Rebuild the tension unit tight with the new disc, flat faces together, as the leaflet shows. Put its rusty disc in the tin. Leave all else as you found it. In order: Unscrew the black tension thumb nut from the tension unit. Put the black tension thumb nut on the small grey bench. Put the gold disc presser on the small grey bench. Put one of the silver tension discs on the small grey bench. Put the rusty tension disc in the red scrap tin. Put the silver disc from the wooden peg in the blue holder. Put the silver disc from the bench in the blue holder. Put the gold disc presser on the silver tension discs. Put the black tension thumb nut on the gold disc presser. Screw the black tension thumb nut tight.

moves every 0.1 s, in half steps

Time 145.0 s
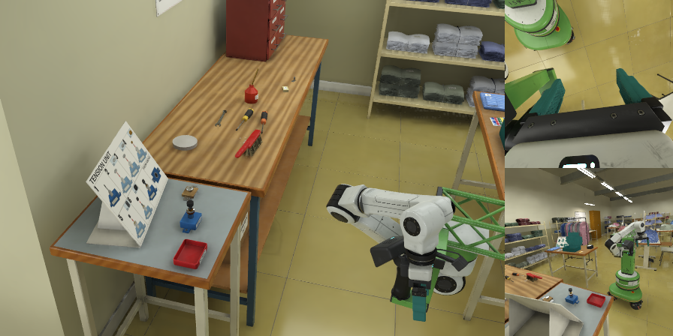C533 R606734460514597479462485409094e572718543

hold
R500496500
R500490500e500490500
R500482500e500480500
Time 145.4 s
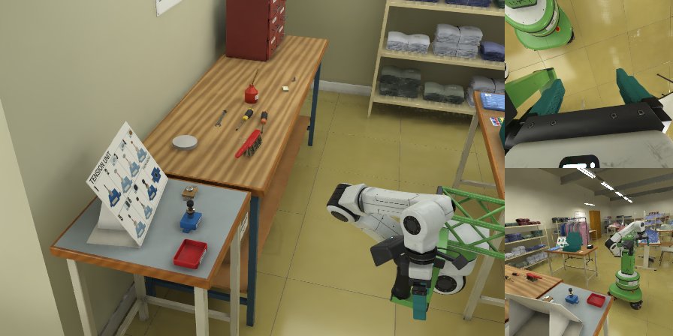C533 R606732460514597479462486409094e572717543

R500472500e500472500
R500464500e500466500
R502454499e502458499
R502448499e504454498
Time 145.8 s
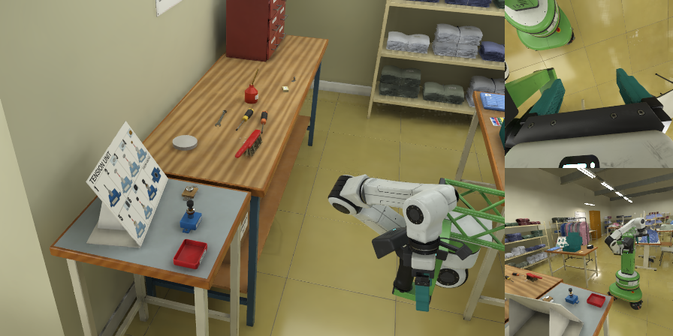C533 R606724460514597479462485409094e572710543

R500452500e502456499
R500460500e500460500
R500462500e498462501
R500460500e500460500
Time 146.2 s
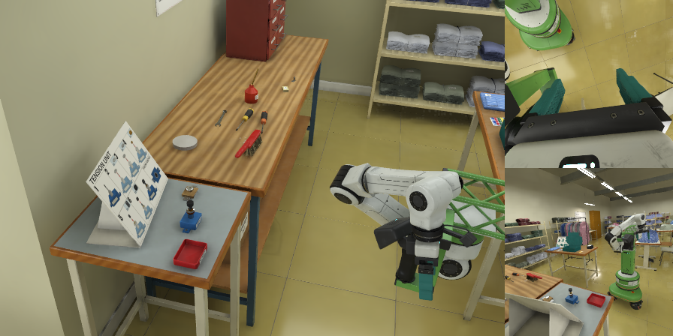C533 R606716460514597479462486409094e572701542

R500460500e500460500
R500462500e498462501
R501458502e500460500
R501458502e500460500
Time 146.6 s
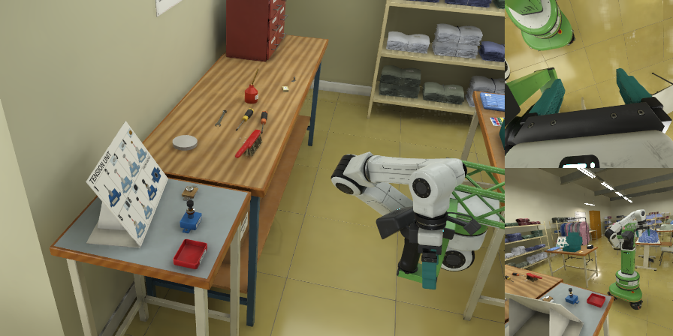C533 R606706460514597479462485409094e572692542

R500460500e500460500
R500458500e500458500
R502458499e500458500
R502460499e500458500
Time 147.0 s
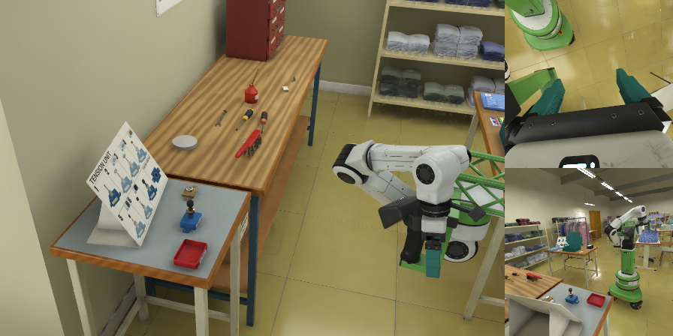C533 R606698460514597479462485409094e572683542

R500460500e500458500
R500456500e500458500
R500458500e500460500
R500458500e500460500
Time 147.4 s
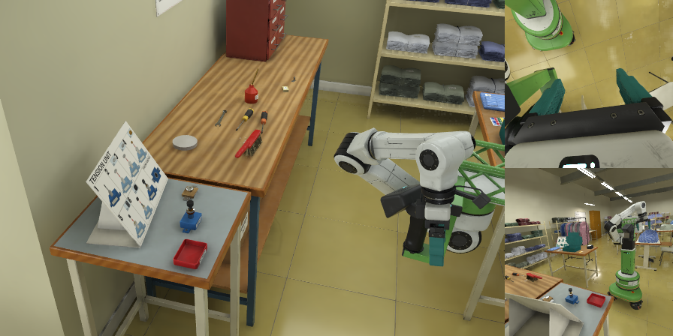C533 R606689460514597479462485409094e572675542

R500458500e500460500
R500460500e500460500
R502462499e500460500
R500460500e500460500
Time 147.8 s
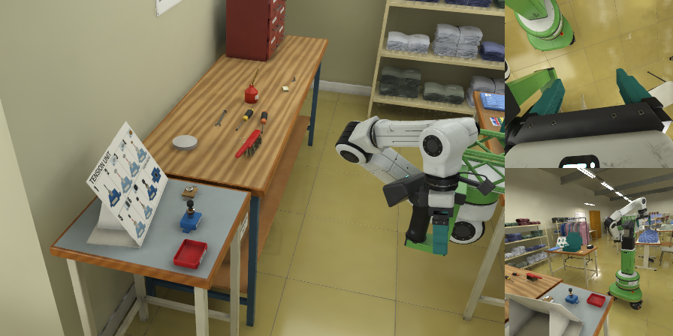C533 R606680460514597479462486409094e572666542

R500460500e500460500
R500460500e500460500
R500460500e500460500
R500464500e498462501
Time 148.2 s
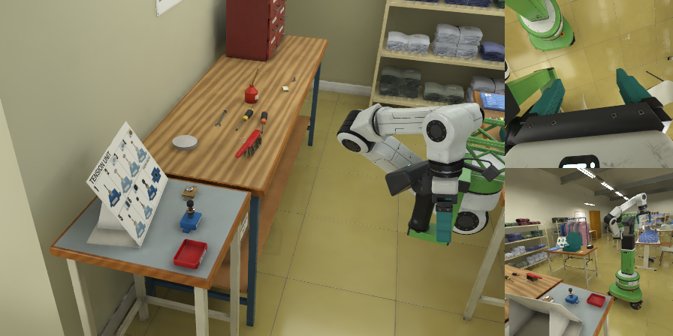C533 R606672460514597479462486409094e572657542

R500472500e495466503
R500482500e496478502
R502490499
hold
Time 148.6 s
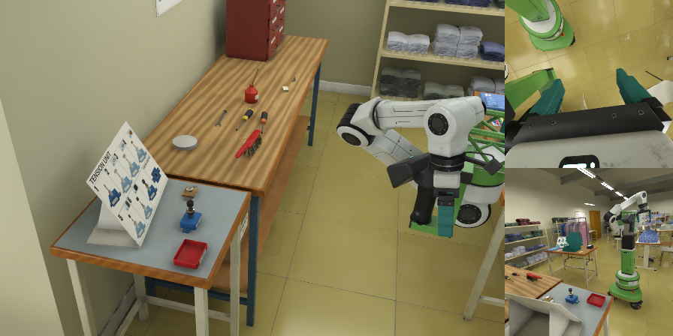C533 R606669460514597479462486409094e571653543

hold
R501498502
hold
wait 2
R501498497498498501500
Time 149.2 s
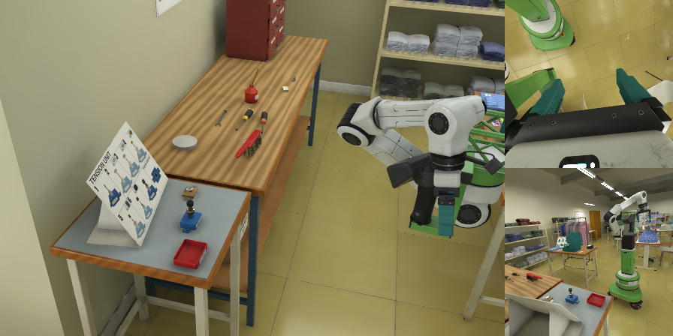C533 R606668460514597479462485409094e572653543

R501496497496494502500
R503492497495490503500
R504490494495488503500
R506490493493486503500
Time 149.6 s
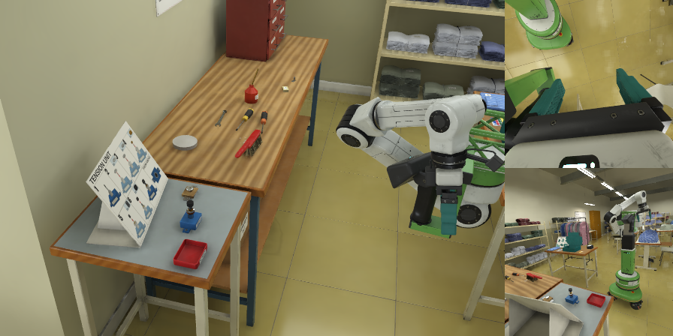C533 R606667459514596476468482407094e571654542

R506488493489482505500
R505484491486478504500
R504482489485476505500
R506480489484474508500
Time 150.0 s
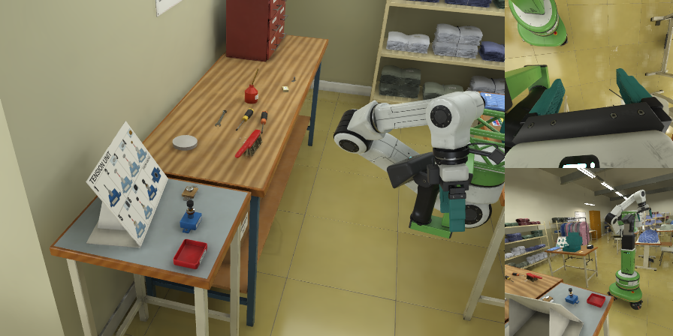C533 R607664457515594470483472405094e569657539

R508476490480470509500
R508474488478468510500
R508472488476466511500
R508470490475464512500
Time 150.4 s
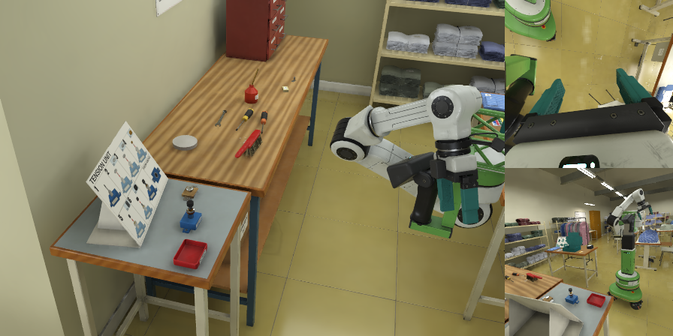C533 R609659455516590459508457410094e566661536

R508468490473462513500
R506466489471462513500
R506462489470460516500e484532466
R505460491466460518500e483536459
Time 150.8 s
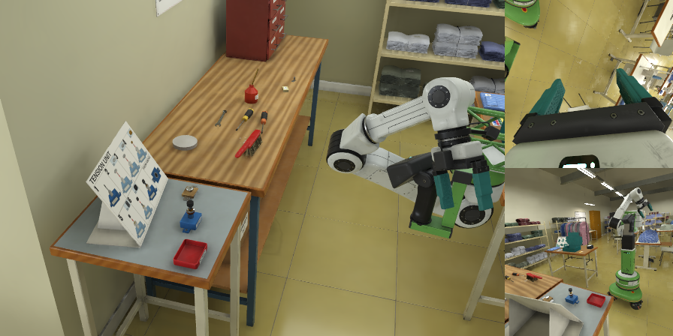C533 R610653453520583447533444424094e562667530

R501460493465460519500
R498458496463460519500
R497456497459462521500e489540461
R494456496457462522500e490544454
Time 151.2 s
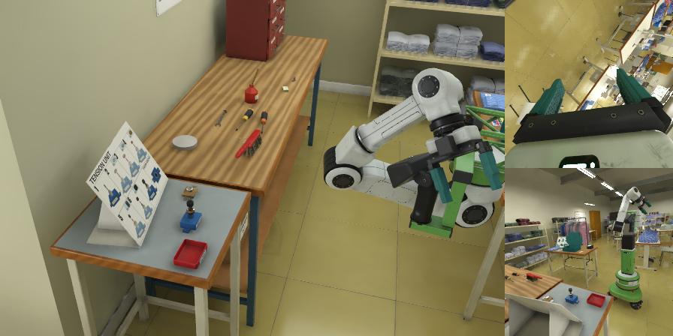C533 R610643452527568432563434460094e559675522

R488456499455464523500e492546453
R484456503454466524500e493550452
R480458505452468525500e496552449
R476462505450470525500e500552447
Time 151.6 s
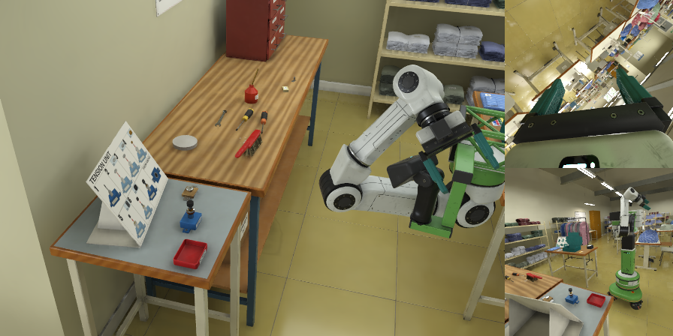C533 R607635452535551422579439495094e558686512

R469464505448474526500e502554448
R466470507446478525500e507558444
R461476507446480525500
R457484507446484525500
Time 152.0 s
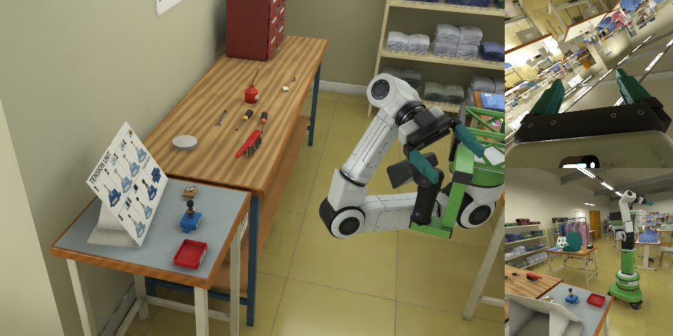C533 R599627454544523413587464535094e559698501

R453492508443488524500e528570419
R454506506442490522500e546576390
R461522501447490518500e554578398
R469536505451492514500e559580413
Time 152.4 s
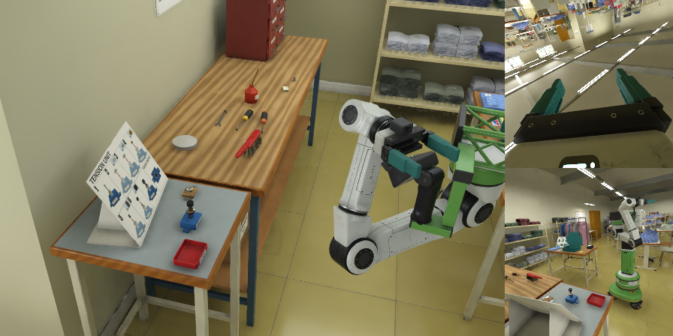C533 R589628455550494413586497550094e567714483

R476544509460494503500e564572420
R477542522468498488500e563560431
R468536541477500473500e552546450
R459526563483500459500e536530468
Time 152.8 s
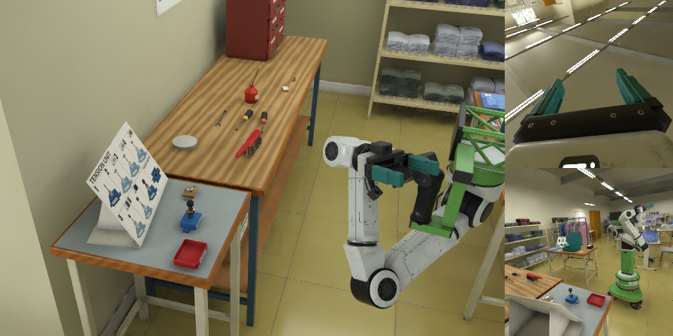C533 R583637460550469419586504551094e579727468

R449516585489500443500e519514484
R441512602493496433500e506502495
R442512613491492429500e496494502
R447516615489488428500e493490503
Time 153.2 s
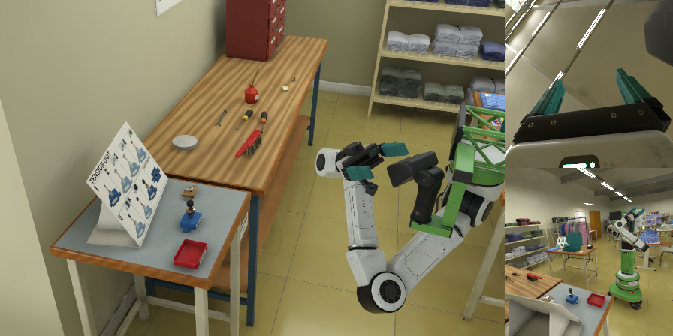C533 R571641481531444423578469554094e581729466

R452520615485484430500e491488504
R457526612481480431500e490488507
R461532611478476433500e489486505
R465538609472472434500e490488507
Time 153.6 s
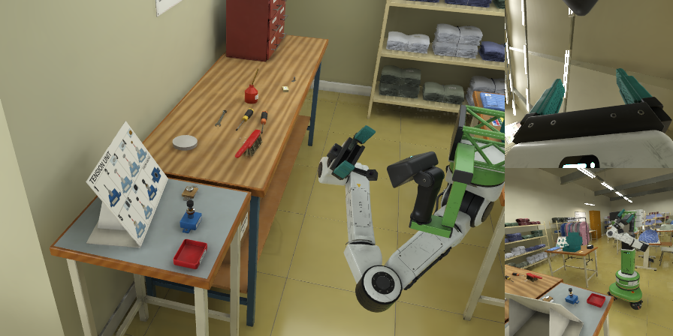C533 R562647505507425435547444569094e579726468

R465542609468472436500e489490510
R460546613462472436500e486488513
R454552619454470435500e483484515
R447560628447472432500e479486521
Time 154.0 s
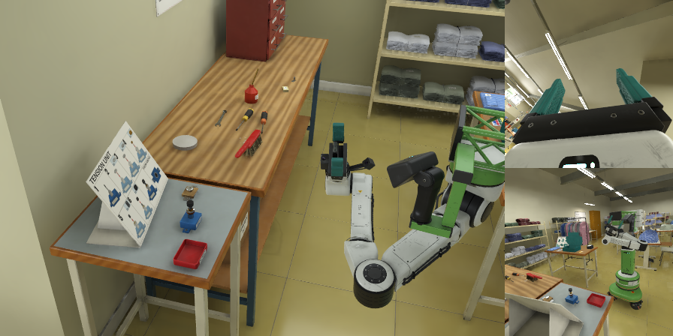C533 R555656525483413453510451587094e577724470

R440566642438476432500e474484530
R440574651431482437500e472484535
R448580650428490445500
R460584642431496451500
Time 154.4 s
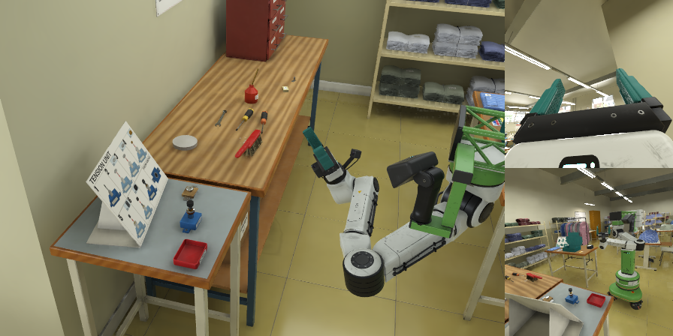C533 R542673559443418493481505598094e571721477

R473586632436500457500
R482588618440506462500e478488534
R488590603444510464500e486492526
R494590587451510465500e486492522
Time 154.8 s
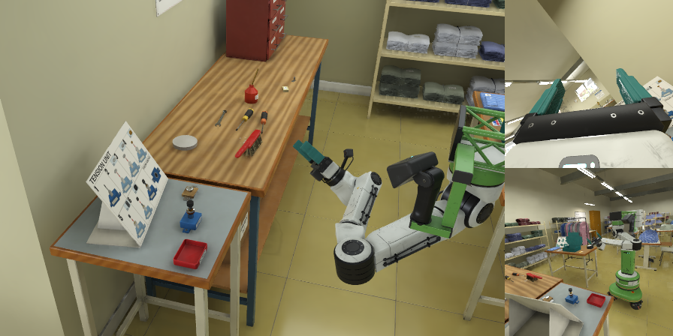C533 R537693584423442527491551585094e567719485

R496588568458512467500e490486520
R497586550466512465500e492486512
R494582529474510463500e498490505
R492576515482506462500e500496500
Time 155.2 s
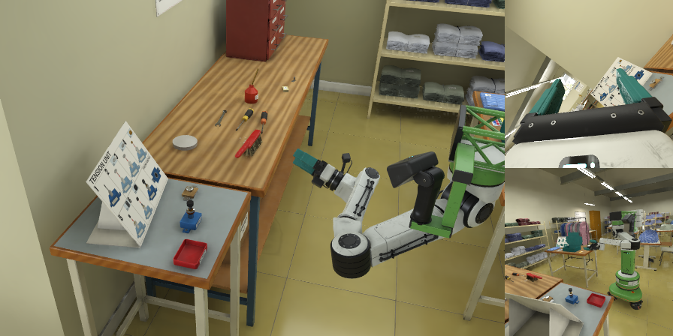C533 R537711595415472544512571569094e565717488

R487572500488504459500
R486566489496502458500
R486560480502498457500e508498485
R488556475507494457500e508498483
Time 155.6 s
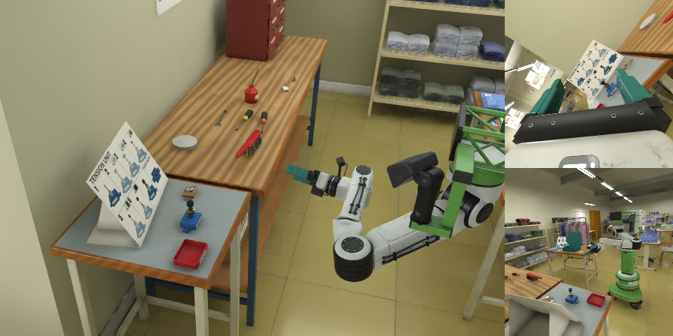C533 R534726594411500546534567566094e566718485

R488548468510490460500e509500481
R490544465513490461500e513504476
R492540464515488460500e512500474
R494536463515486462500e512500479
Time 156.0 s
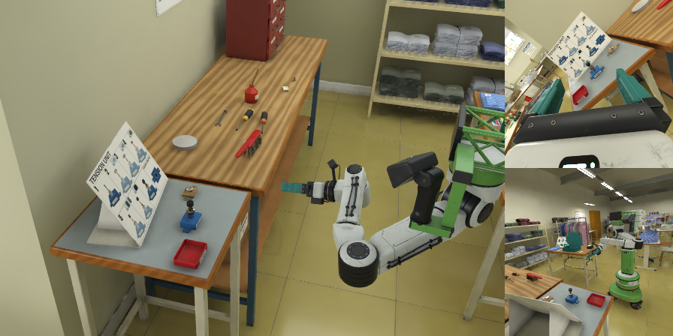C533 R532736586411523540546548574094e569718480

R498532468515486466500e510500480
R501528469516486468500e511502477
R502524471515488471500e513502481
R503520472514488474500e512500483
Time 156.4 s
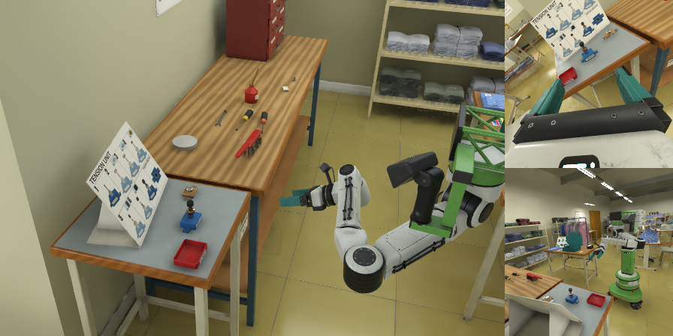C533 R531742579415539535547528584094e571718476

R504518476512488474500e510502484
R505516478513488476500e510502489
R505512482512490479500e509502487
R506510484509492482500e508500490
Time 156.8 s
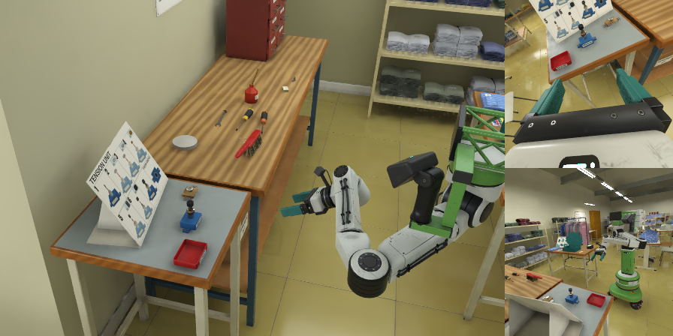C533 R532745575419549533544513589094e574719472

R505508487508492485500e507500490
R506506489508494488500e506500495
R505504491507494490500e504498494
R504502494504496494500e503500497
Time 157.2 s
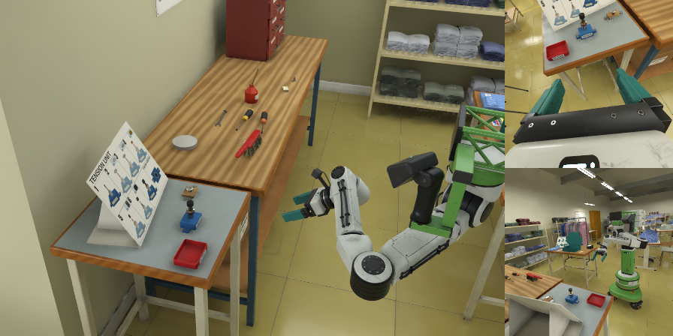C533 R534747572423556532540502592094e575719471

R503502497502498495500
R501502497501498497500
hold
hold
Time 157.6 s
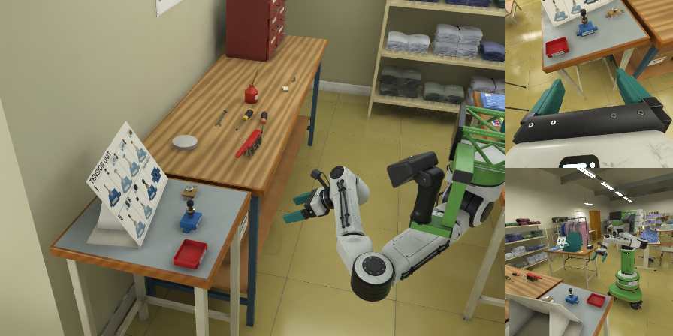C533 R534748572424557531538500592094e575719470

hold
B501500500
B504500500
B509500500
B513500500
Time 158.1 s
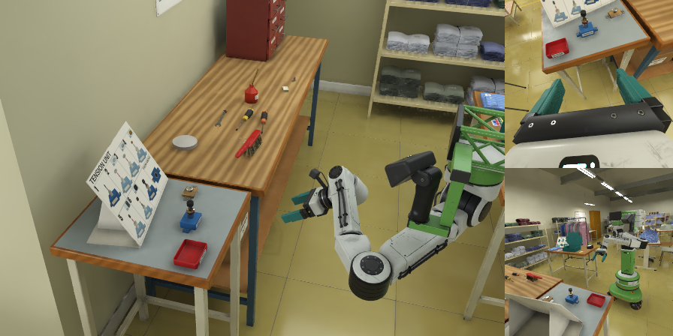C533 R532748573424557531538500592094e573719471

B517500500
B521500500
B524500500
B528500500
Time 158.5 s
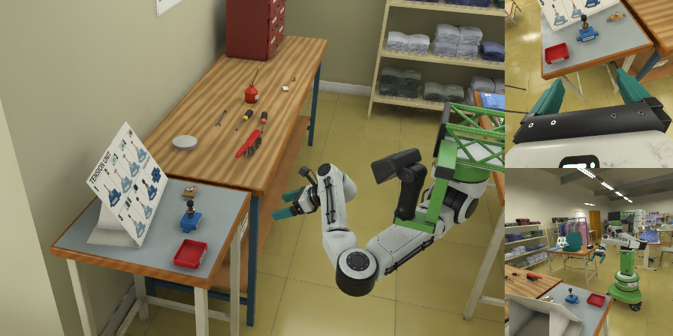C533 R524748576424557531538500592094e565719475

B531500500
B534500500
B536500500
B538500500
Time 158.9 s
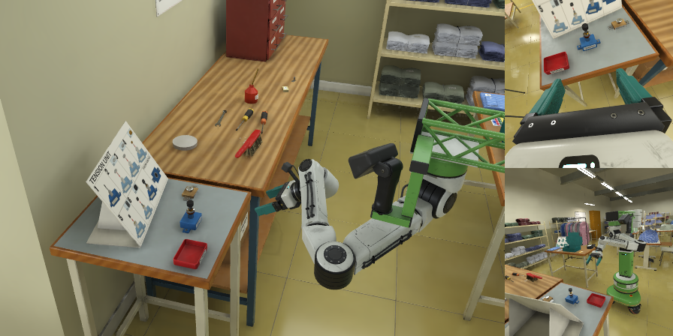C533 R510748582424557531538500592094e551719480

B539500500
B540500500
B541500500
B540500500
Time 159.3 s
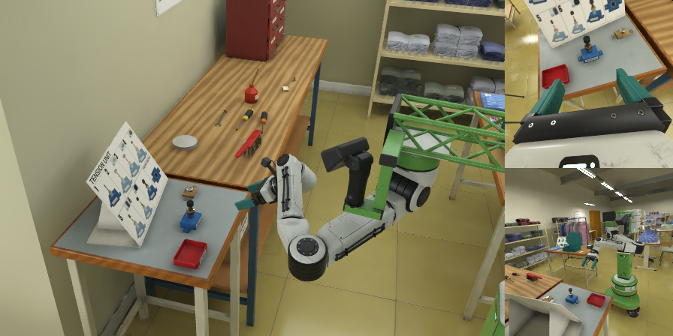C533 R493748589424557531538500592094e535719487

B539500500
B539500500
B537500500
B535500500
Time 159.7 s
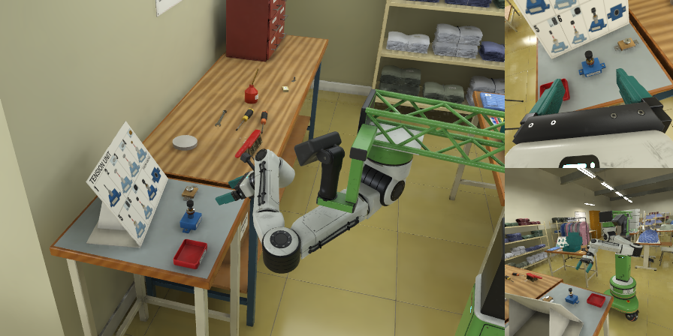C533 R479748594424557531538500592094e519719494

B533500500
B530500500
B526500500
B523500500
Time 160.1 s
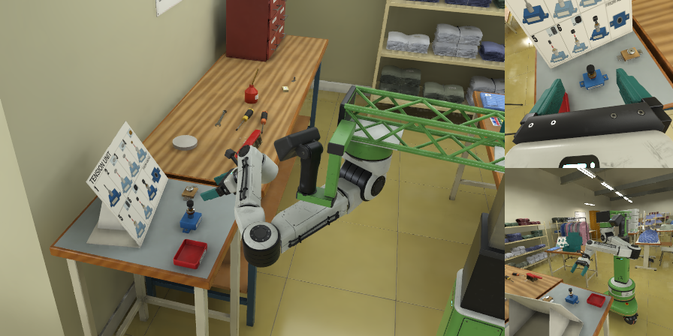C533 R465748600424557531538500592094e507719499

B520500500
B515500500
B511500500
B507500500
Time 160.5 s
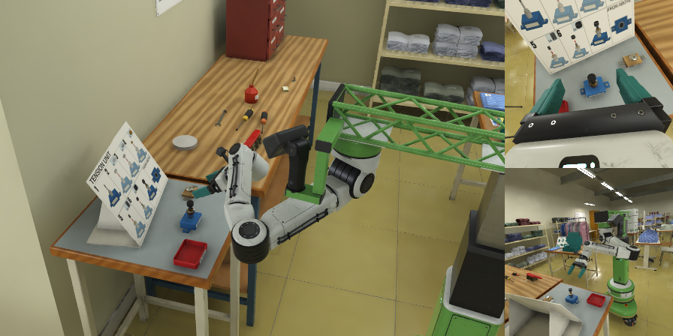C533 R459748603424557531538500592094e500719501

hold
hold
hold
hold
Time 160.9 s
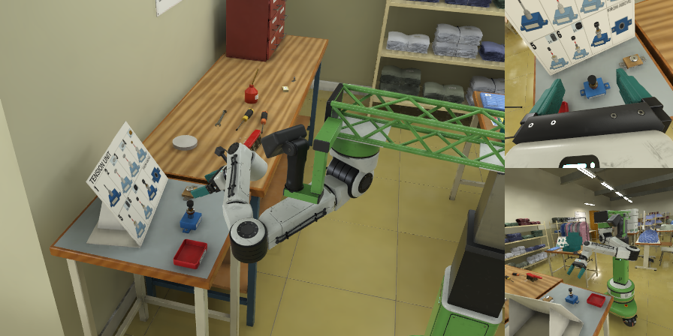C533 R458748603424557531538500592094e500719502

hold
R493504503491504485460
R484510508483508468460
R476516511480510461460
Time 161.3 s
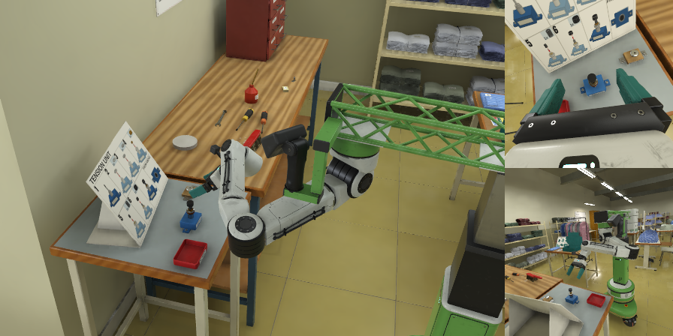C533 R457749604432567529541502591094e497715504

R473524513480510461500
R471530513481510463500
R471536513481510463460e473504550
R476536511478510462460e472512555
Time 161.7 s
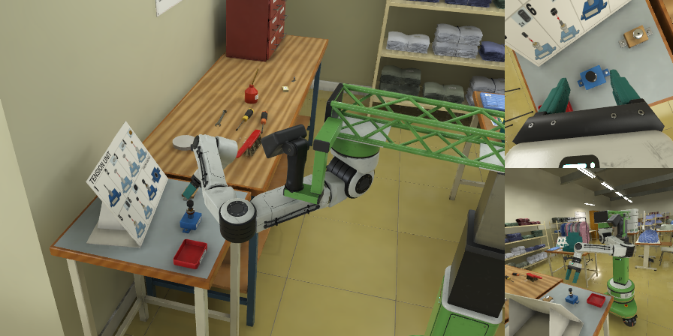C533 R451754606452585523547503588074e491711513

R484536508478512462467
R491532504481510463500
R494530501481510463500
R500526500478510462500
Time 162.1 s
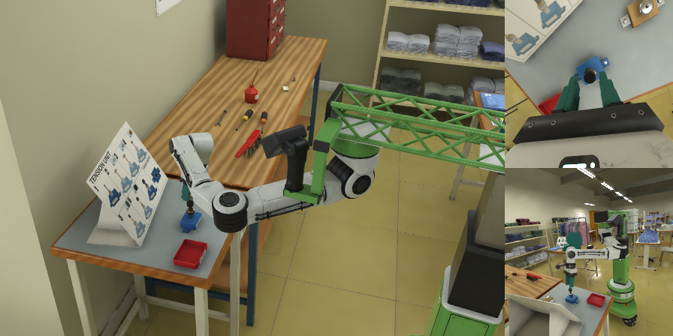C533 R448762608483598510556502583036e486712525

R505524497480510465500
R505530497488506479500
R501534497
R499526498499500498500
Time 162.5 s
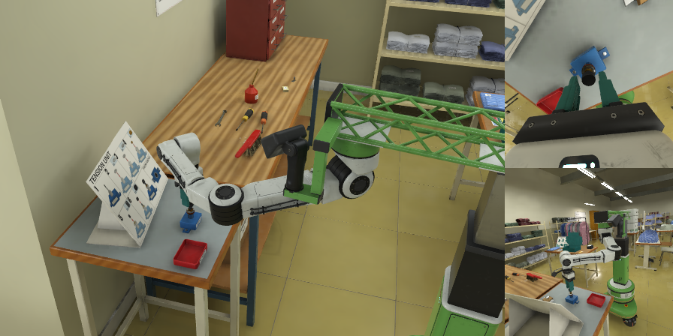C533 R449769607500600500560500580036e484714533

R500514500
R501506502
hold
R500500500
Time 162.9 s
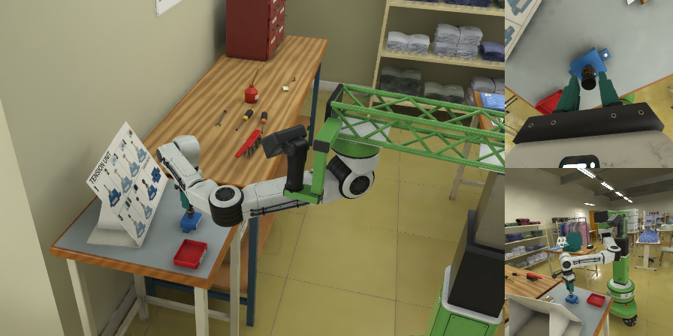C533 R448771607500600500560500580036e484715533

hold
hold
R502498499
R502496499500500500477
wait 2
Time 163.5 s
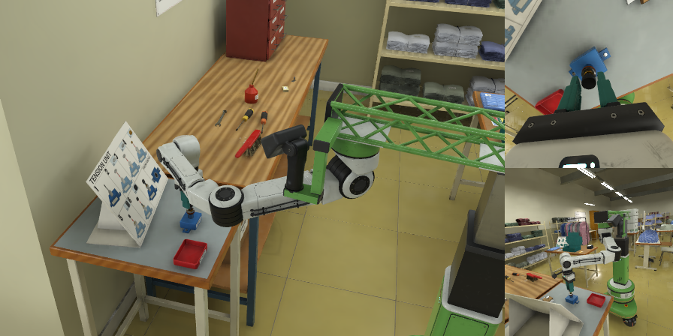C533 R449770607500600500560500580027e484715533

hold
hold
hold
R500500500500492500500
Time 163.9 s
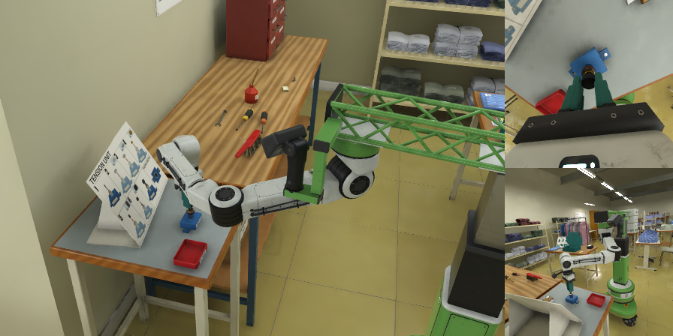C533 R449770607500600500559500580024e484715533

R500500500500452500500e500498500
R500500500500406500500
R500500500500384500500
R500500500498382501500e501508502
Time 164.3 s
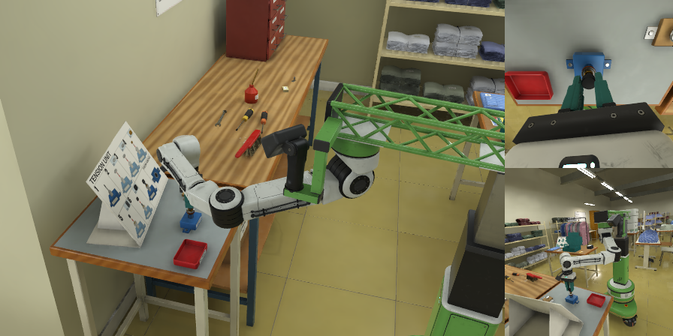C533 R449770607500600500497500600024e485716533

R502500499500382500500
R502500499500382500500
R502500499500380500500e502514504
R502500499500380500500
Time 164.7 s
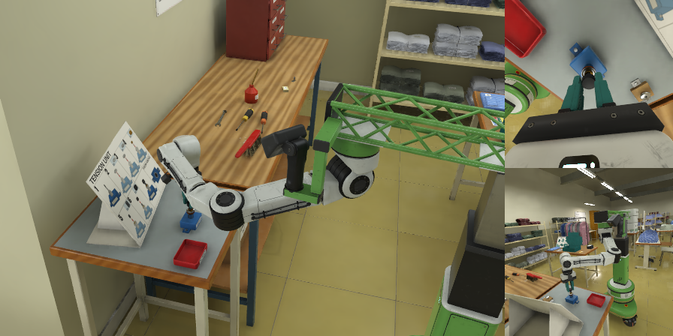C533 R448770607500600500421500562024e485718533

R502500499500382500500e502514504
R502500499500382500500
R502500499500380500500e502514504
R502500499500380500500
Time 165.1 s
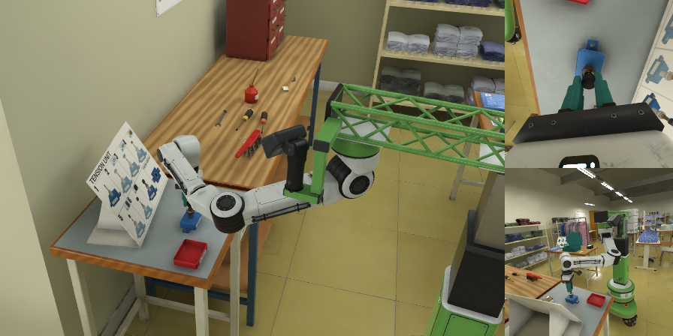C533 R448770607500600500402500479024e485721534

R502500499500382500500
R502500499500382500500e503516503
R502500499500380500500
R502500499500380500500
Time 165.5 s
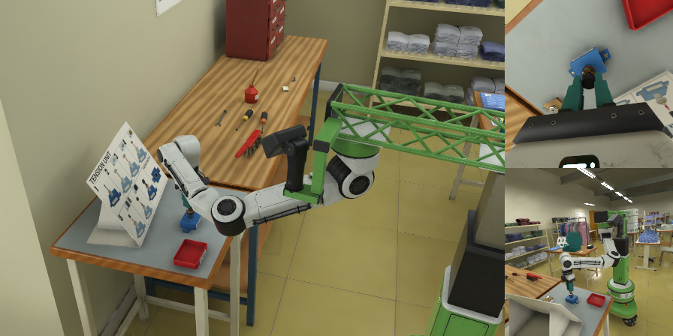C533 R448770607500600500453500412024e486725535

R502500499500382500500e504518505
R502500499500382500500
R502500499500380500500
R502500499500380500500e507524506
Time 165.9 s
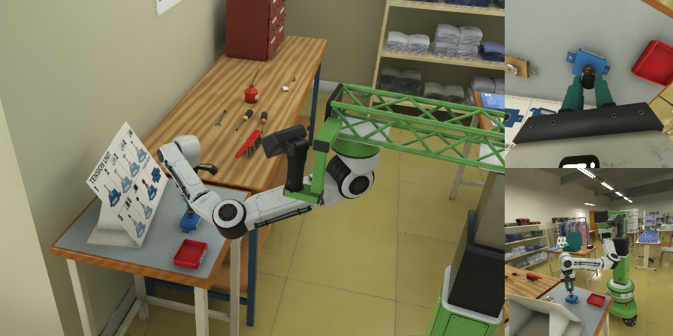C533 R448770607500600500538500407024e487729537

R502500499500382500500
R502500499500382500500
R502500499500380500500e509526509
R502500499501380502500
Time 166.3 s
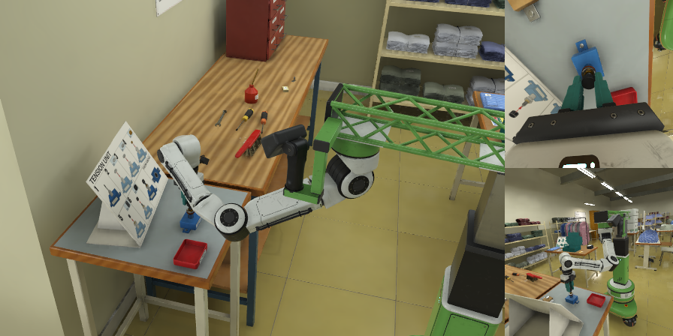C533 R448770607500600499595500469024e488734539

R502500499501382502500e509524509
R502500499500390500510
R502500499500430500507
R502500499501472502500
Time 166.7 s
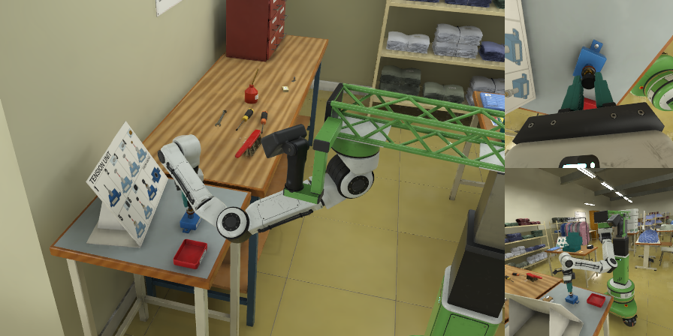C533 R448770607500600500595500532024e490739541

hold
hold
R500498500500502500500
hold
